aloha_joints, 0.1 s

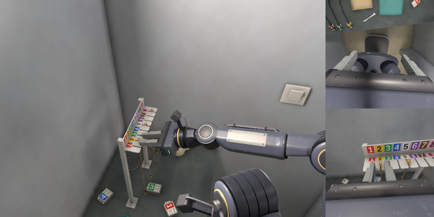R joints 14 26 10 79 39 10 -68, 715 -292 1177, 92 18 -34, 20 -98 0, 22. L joints -49 31 0 51 -14 113 46, 376 -29 1281, 0 0 -100, 0 -100 0, 110. Torso joints 515. Camera 393 193 1859, 33 -65 -68, -89 -45 -1
[-0.863, 0.538, -0.003, 0.891, -0.244, 1.972, 0.794, 1.00, 0.244, 0.462, 0.167, 1.377, 0.688, 0.182, -1.183, 0.20, 0.515]

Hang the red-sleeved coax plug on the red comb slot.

[-0.863, 0.539, -0.003, 0.890, -0.244, 1.972, 0.794, 1.00, 0.306, 0.441, 0.214, 1.399, 0.703, 0.194, -1.219, 0.20, 0.515]
